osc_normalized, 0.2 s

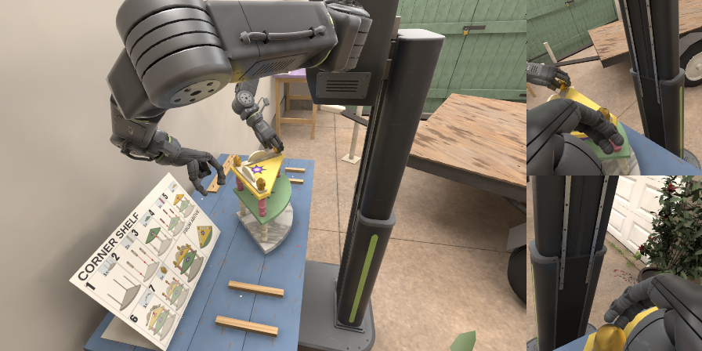R 240 -110 282, -34 -26 -90, -59 80 0, 35, tips 12 16 104, 20 63 105, 6 64 105, -8 34 52, -18 33 48. L 327 284 373, -39 17 -91, 41 91 0, 40, tips 13 -13 104, 20 -65 106, 6 -66 105, -8 -34 56, -18 -33 50. Base. Camera 87 742 729, 20 -81 -55, -98 -21 -4

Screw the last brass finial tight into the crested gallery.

[0.000, 0.000, 0.000, 0.000, 0.000, 0.000, 0.16, 0.000, 0.000, 0.000, 0.000, 0.000, 0.000, -0.006, -0.003, 0.001, 0.001, -0.007, 0.015, -0.003, -0.006, 0.004, 0.000, 0.000, 0.000, 0.000, 0.000, 0.000, 0.01, 0.000, 0.000, 0.000, 0.000, 0.000, 0.000, 0.000, 0.000, 0.000, 0.000, 0.000, 0.000, 0.000, 0.000, 0.000, 0.000, 0.000, 0.000]
